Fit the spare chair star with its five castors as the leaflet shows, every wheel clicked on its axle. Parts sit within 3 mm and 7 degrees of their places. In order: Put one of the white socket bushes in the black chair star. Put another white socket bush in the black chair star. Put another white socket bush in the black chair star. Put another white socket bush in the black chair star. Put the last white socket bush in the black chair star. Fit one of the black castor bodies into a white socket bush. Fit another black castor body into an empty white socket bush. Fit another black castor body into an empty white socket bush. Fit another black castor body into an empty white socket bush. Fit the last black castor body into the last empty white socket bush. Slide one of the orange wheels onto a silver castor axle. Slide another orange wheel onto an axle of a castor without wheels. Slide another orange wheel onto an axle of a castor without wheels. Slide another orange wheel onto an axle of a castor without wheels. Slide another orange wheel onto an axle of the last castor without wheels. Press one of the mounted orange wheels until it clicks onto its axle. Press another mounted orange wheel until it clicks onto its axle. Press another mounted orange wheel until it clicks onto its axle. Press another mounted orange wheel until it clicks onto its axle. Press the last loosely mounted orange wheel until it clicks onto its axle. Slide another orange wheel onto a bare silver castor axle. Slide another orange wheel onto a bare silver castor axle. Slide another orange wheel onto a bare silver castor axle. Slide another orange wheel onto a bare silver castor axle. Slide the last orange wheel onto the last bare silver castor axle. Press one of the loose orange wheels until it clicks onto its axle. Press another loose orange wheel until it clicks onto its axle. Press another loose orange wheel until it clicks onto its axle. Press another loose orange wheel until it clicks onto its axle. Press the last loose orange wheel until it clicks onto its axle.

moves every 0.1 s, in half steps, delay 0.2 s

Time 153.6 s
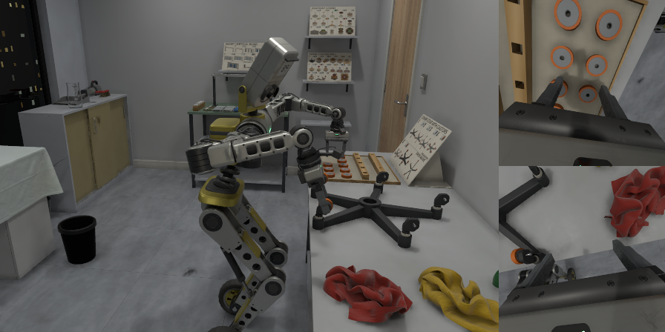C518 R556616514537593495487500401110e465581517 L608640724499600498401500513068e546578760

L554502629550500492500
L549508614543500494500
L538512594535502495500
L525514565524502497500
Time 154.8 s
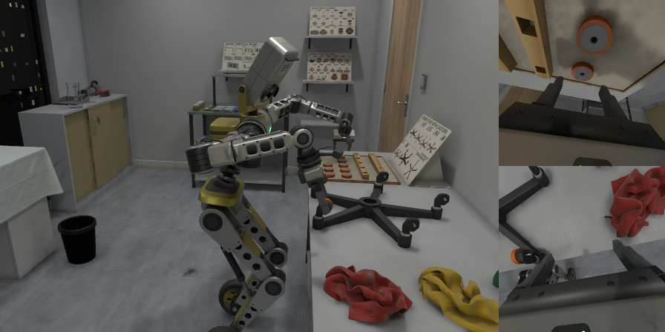C518 R556616514537593495487500401110e465581517 L625644767506587550401500512068e553579755

L502526511
L501534513
L501538516
L501536516
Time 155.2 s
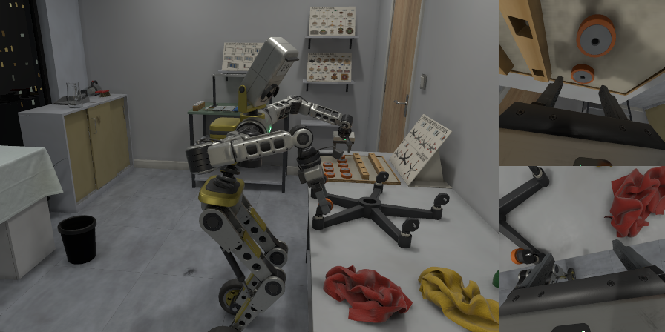C518 R556616514537593495487500401110e465581517 L625649769506587550401500512068e554580755

L500526512
L502516506500500500460
L500506504500500500460
L499504503500500500460
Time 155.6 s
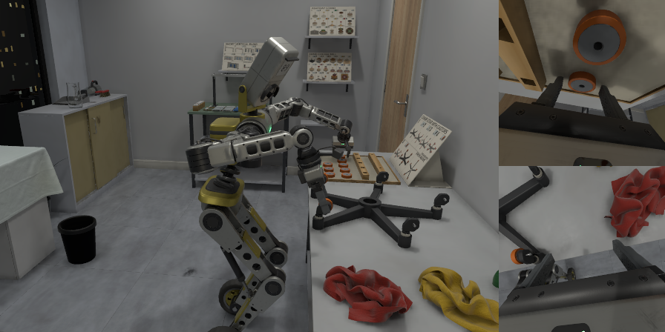C518 R556616514537593495487500401110e465581517 L626654771506587550401500512049e555583754

L498504501500500500490
L500504500500500500490
L500504500500500500490
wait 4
L500494500
L500482496497500499500
L503462479490502499500
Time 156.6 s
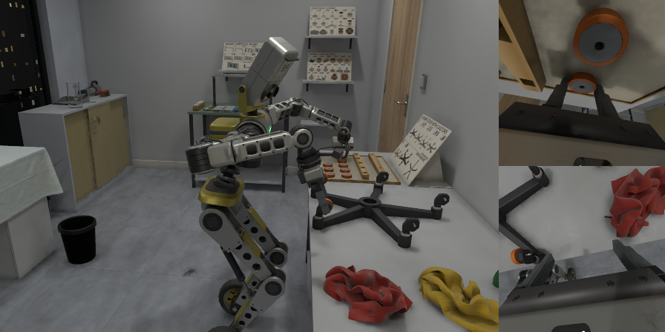C518 R556616514537593495487500401110e465581517 L626654772506586550401500512049e555583754

L509450454481504500500
L516448421469504500500
L521454394458504501500
L524466378451506501500
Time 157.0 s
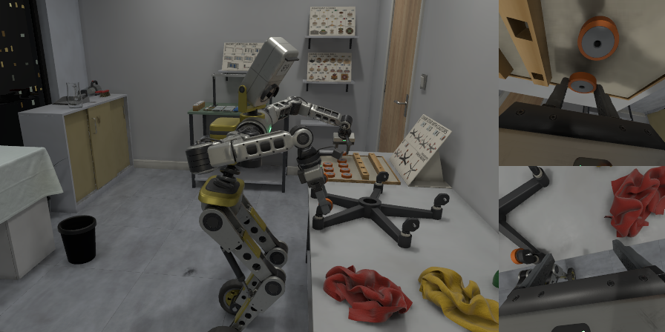C518 R556616514537593495487500401110e465581517 L626648767507590543401501513049e554581755

L524476371448508500500e520490483
L526488365445508499500e523496481
L525494363445506499500
L524498362443508500500
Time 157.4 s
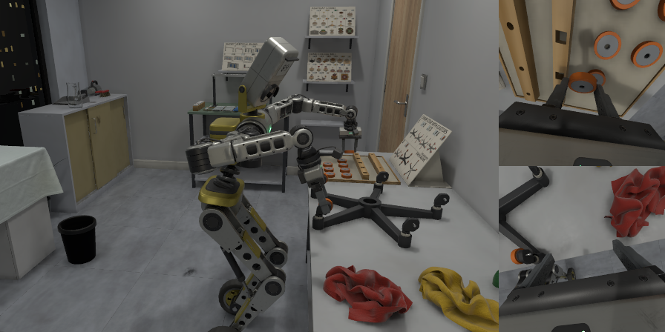C518 R556616514537593495487500401110e465581517 L631640742508599510402506517049e557578752

L525498361443508500500
L526496362442506499500
L526496362442506499500
L525498363445506499500
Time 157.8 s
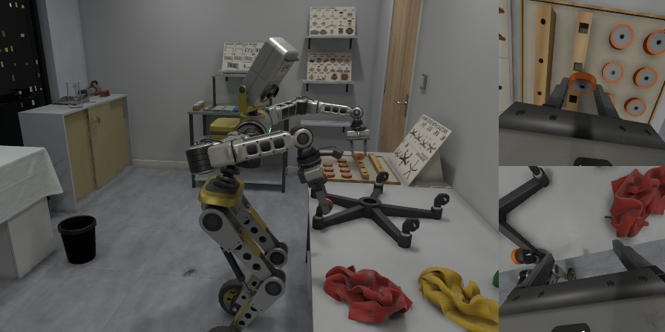C518 R556616514537593495487500401110e465581517 L637638709507593465403514518049e565583746

L524500366445506499500e539540456
L523502372445506499500
L523504379450506499500
L516508398460504500500
